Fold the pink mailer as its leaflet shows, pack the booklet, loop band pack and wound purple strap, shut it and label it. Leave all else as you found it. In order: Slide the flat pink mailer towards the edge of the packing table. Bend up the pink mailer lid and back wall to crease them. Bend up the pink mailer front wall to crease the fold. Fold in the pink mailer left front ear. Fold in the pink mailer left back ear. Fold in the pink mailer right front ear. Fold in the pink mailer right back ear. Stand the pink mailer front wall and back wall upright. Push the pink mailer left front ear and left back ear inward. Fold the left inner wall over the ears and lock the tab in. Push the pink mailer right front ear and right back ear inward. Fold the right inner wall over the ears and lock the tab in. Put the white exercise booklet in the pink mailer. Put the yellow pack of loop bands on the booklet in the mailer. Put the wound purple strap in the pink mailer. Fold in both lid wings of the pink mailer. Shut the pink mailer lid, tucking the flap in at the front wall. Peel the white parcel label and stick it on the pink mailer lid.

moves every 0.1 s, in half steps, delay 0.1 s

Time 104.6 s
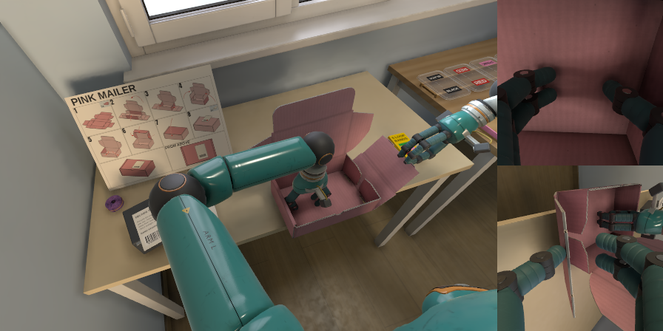C552 R597630355430567476436426479029t500477645i512523646m488523647e684599311 L531659340500600500405500469046t500531646i512469647m488469647e466588305

R575546535509500475500
R543532519505500483500 Lm500499500
R513512507 Lt500499500m500500501
R499502504 Li500493502m500500501
Lm500500501
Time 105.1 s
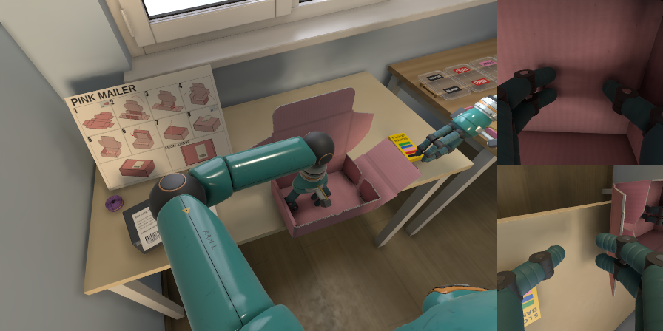C552 R612637362442579480425438475030t500476645i512523646m488523647e686596311 L531659340500600500405500469046t500531646i512469647m488469647e466588305

L498522498m500499500
Lt500498500m500499500
hold
R497504504
hold
hold
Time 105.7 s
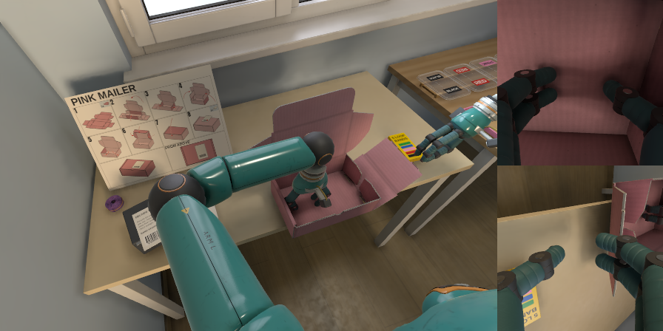C552 R612638363442579480425438475030t500476645i512523646m488523647e686596311 L531659340500600500405500469046t500532645i512469647m488469647e466588305

R498504502
R478520500 Lm500500499
R456536495
R441534490
R436522485502500500500 Lm500500501
R431506480 Lm500500501
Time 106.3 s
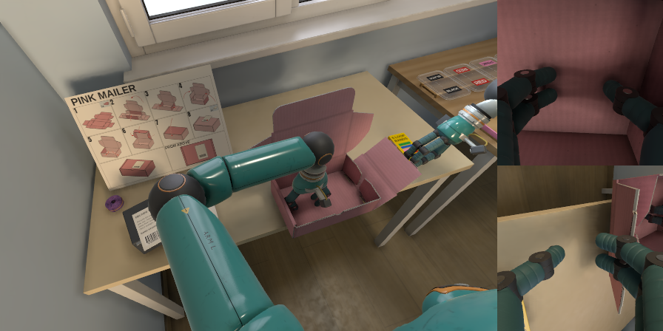C552 R604643361442579480425438475030t500476645i512523646m488523647e682600313 L531659340500600500405500469046t500532645i512469647m488469646e466588305

R429494478 Li500493502
R427488477
R427488477
R429490478
R433496480e467506522
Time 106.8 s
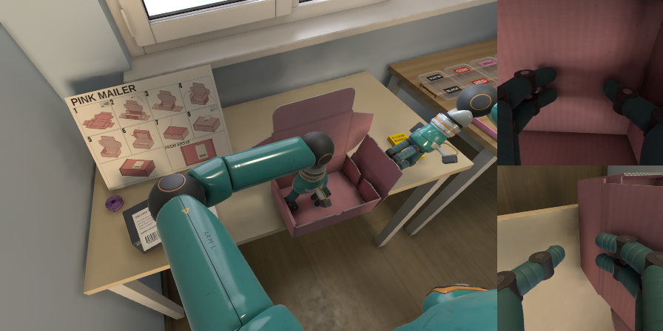C552 R585642355442579481425439474030t500476645i512523646m488523647e675604318 L531659340500600500405500469046t500532645i512469647m488469647e466588305

R436504481e467508520 Li500494501m500501500
R442508482m500501500e468512516
R460510488i500505503m500506502
R478508496498500500500i500508503m500509502
R496506501i500507503m500505501
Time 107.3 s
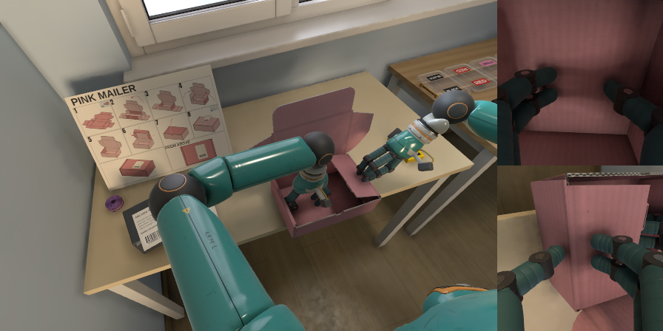C552 R570641350442579481425439474026t500476645i512519645m488520646e667606322 L531659340500600500405500469046t500532645i512469646m488469647e466588305

Rm500501500
Rm500499500 Li500494502m500501500
R498506500501500496500i500503501
R492516498508500471500
R486526497517500444500
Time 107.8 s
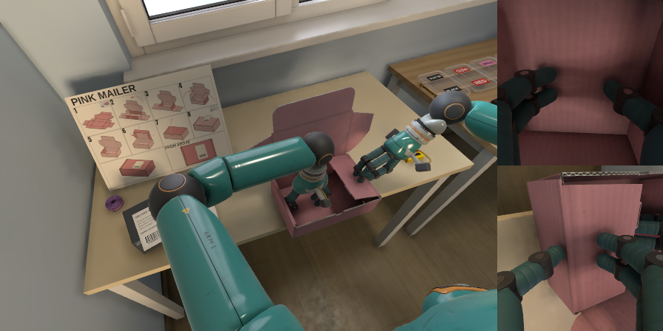C552 R569641350443580481425439475031t500476645i512524647m488524647e667606323 L531659340500600500405500469046t500532645i512469646m488469647e466588305

R486532497521500433500i500501500
R488538498521500435500i500498499
R492546498520502443500i500497499
R496548499516502450500t500502500i500497499m500498500
R500542502512500462500i500497499
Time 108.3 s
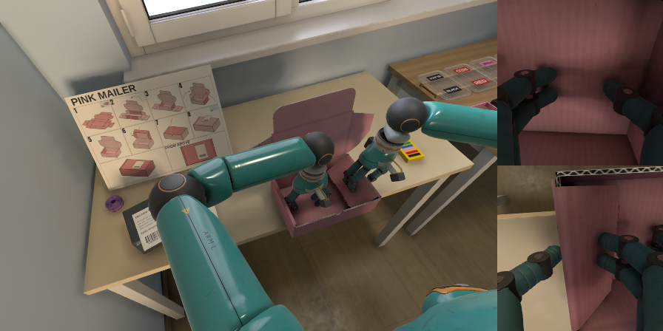C552 R568649349491600497406491468033t500474645i512525647m488524646e646598335 L531659340500600500405500469046t500532645i512469646m488470647e466588305

R502532502507500473500t500503500
R505522503503500484500
R505514503502500492500i500498500
R507508504m500499501
R507504505t500499500
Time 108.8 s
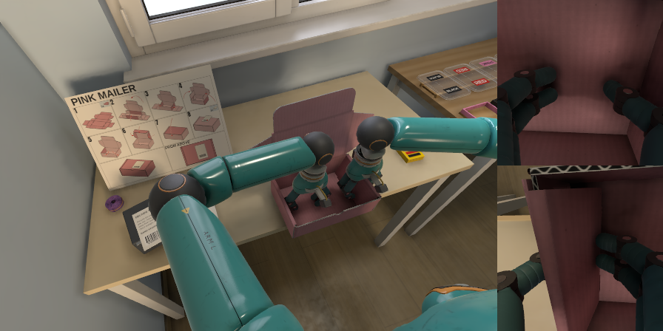C552 R568656350513599504406513468029t500477646i512523646m488523646e635598336 L531659340500600500405500469046t500532645i512469646m488470647e466588305

R507504505 Li500495502
R507504505m500498500 Lt500498501
hold
R507506504m500497499
hold
Ri500496500m500496499
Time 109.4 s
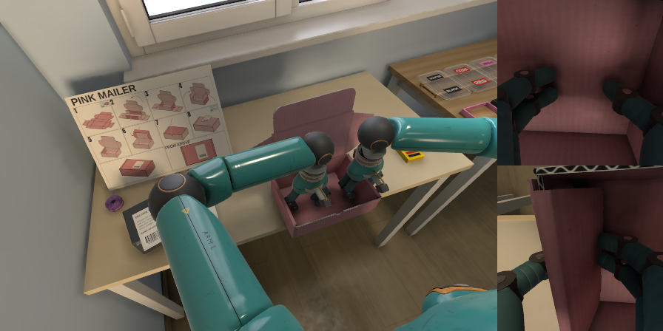C552 R569656350512599504406513468031t500476646i512524647m488525647e636598336 L531659340500600500405500469045t500531646i512469647m488470647e466588305

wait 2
Rm500495499 Lt500499500m500499500
Ri500495499 Li500496501
hold
Rm500494499
Ri500495499
Li500497502
Rm500494498
Ri500495499
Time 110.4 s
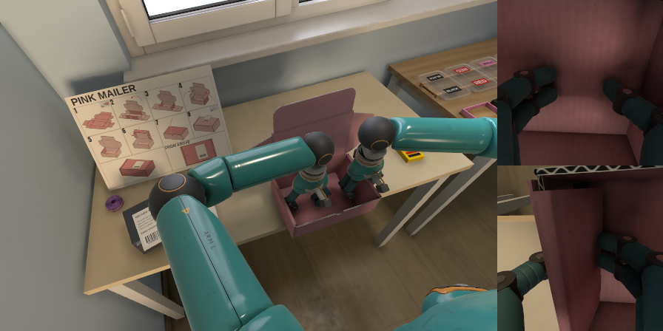C552 R569656350512599504406513468030t500476646i512524647m488524647e636598336 L531659340500600500405500469045t500531645i512469646m488469647e466588305

hold
Ri500495499
Lt500499500
hold
Rm500495499
hold
Lt500499501
hold
hold
hold
Li500497501
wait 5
Ri500496500
hold
Rm500495500
hold
Ri500496499
hold
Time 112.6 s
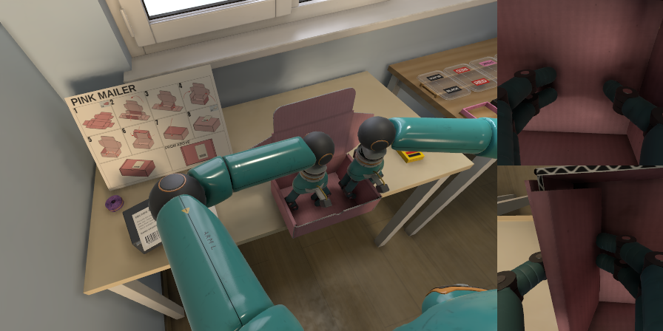C552 R569656350512599504406513468029t500476646i512523647m488523647e636598336 L531659340500600500405500469046t500532646i512469647m488469647e466588305

R500502502500500500500
Rm500496499
Ri500497499
Rm500497498
hold
R500502502i500498500
Ri500499500m500498499
Lt500499500
Rm500499500 Li500498501
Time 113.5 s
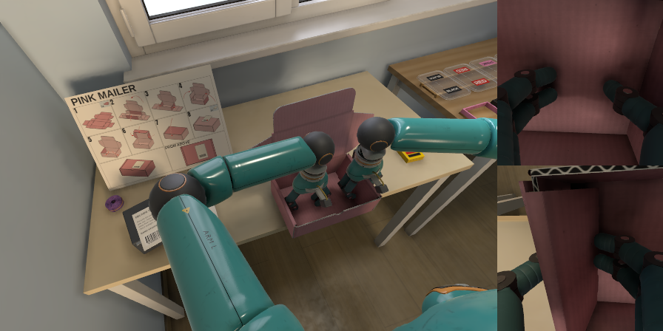C552 R568656350512599505406513468028t500476646i512521646m488521646e636598336 L531659340500600500405500469046t500532646i512469647m488469647e466588305

R504500503t500502499i500498499
R507502505t500510497i500493498m500494499
R509502506500502498500t500519493i500485495m500487496
Rt500524489i500479492m500480493
Rt500519491i500480493
R503500505t500516493m500482494
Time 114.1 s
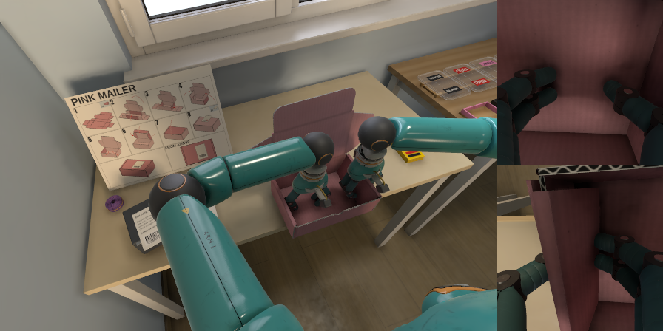C552 R569656350513599505406514469018t500484643i512519646m488519646e636598336 L531659340500600500405500469046t500532645i512469646m488469646e466588305

Rt500510496i500489497m500490497
R496494501500500498500t500504499i500496499m500497499
R494494501501500496500t500500501i500501501m500501501 Lt500498501
R494494501502500492500t500498501i500503501m500504501
R496496501504500489500t500501500i500501501m500502501
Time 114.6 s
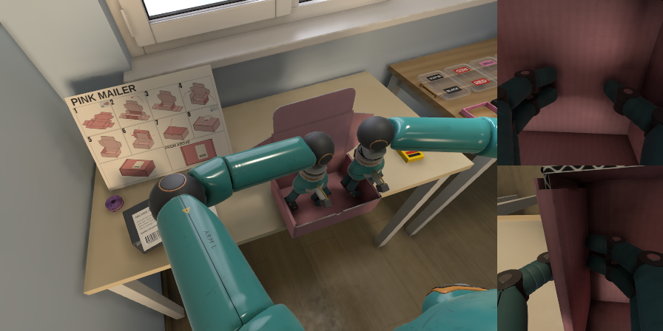C552 R570656350515599505406516469011t500485644i512513645m488514645e636598336 L531659340500600500405500469046t500532645i512469646m488469646e466588305

R496500499505500485500t500495502i500506502m500505502e470478508
R496500499504500482500t500497501i500498501m500498501e465468511
R496500501503500484500i500497501m500497501e468472508
R498502502502500490500m500496500
R500504502501500494500i500495500m500495500e489484504
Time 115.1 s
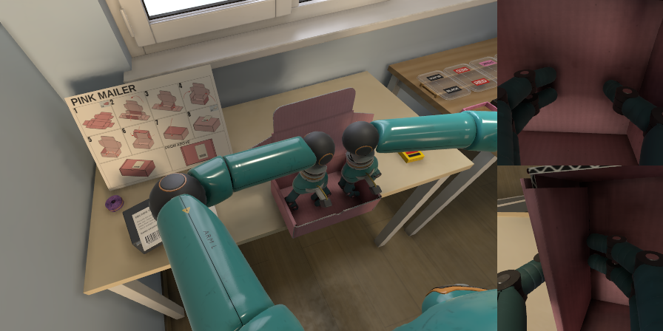C552 R569655350528595509409530470016t500481645i512514647m488514647e628592338 L531659340500600500405500469046t500532646i512469646m488469646e466588305

Ri500495500m500495500e495484505
R500504502i500495500m500495500
Rt500503499i500497499m500498499
R500504502t500515495i500489495m500490495
R502506502t500525488i500481490m500482491
Rt500529484i500477487m500478488
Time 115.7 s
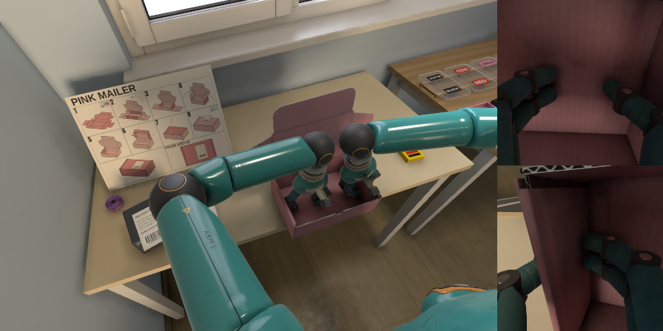C552 R569655350530595510410531470010t500482645i512510647m488510646e626590339 L531659340500600500405500469046t500532646i512469646m488469646e466588305

R498504502t500526485i500480489m500481490
Rt500527485i500480489m500481490 Li500498502
R498504502t500526486i500480490
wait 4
Lt500498500i500498501
hold
hold
R500504502498500510500t500525487i500482491m500483492 L498490500498500500500
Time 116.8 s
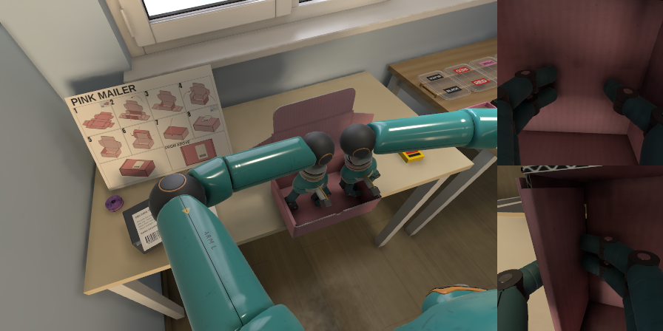C552 R570656350530595509410531470004t500485644i512507645m488507645e626590339 L531659340500600500405500469046t500532646i512470647m488469647e466588305

R500504502494500519500t500522490i500484493m500486494 L498456502
R504504503494500521500t500519491i500486494m500488495 L503422507t500500499
R505504505496500520500t500517492i500487494m500488495 L504412509t500501500i500501499
R507506514498502518500t500515493i500487494m500488495 L512418523498502498500i500502499
R511506525500504518500t500514494i500488494m500489495 L520430543499504494500t500505500i500498499m500496500
